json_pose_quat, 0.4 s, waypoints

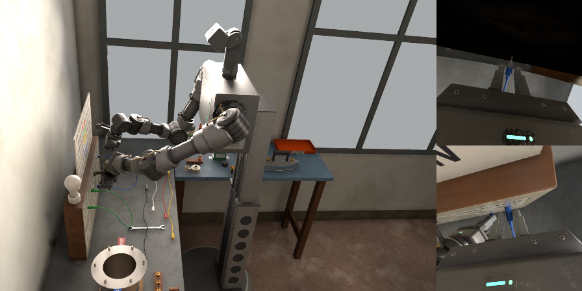R 594 -185 211, 45 0 -89, 0 -100 0, 22. L 595 -98 85, 36 -38 -85, -2 -91 41, 22. Base. Camera 402 1463 1317, -20 -83 -52, -98 16 12
{"right": {"position": [0.594, -0.185, 0.211], "rotation": [0.000, 0.973, 0.000, 0.231], "gripper": 0.022}, "left": {"position": [0.595, -0.098, 0.085], "rotation": [0.205, 0.961, 0.030, 0.181], "gripper": 0.022}, "base": [0.000, 0.000, 0.000]}

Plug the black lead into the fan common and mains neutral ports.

{"right": {"position": [0.550, -0.165, 0.253], "rotation": [0.012, 0.962, -0.149, 0.227]}, "left": {"position": [0.501, -0.022, 0.150], "rotation": [0.134, 0.947, 0.197, 0.215]}}
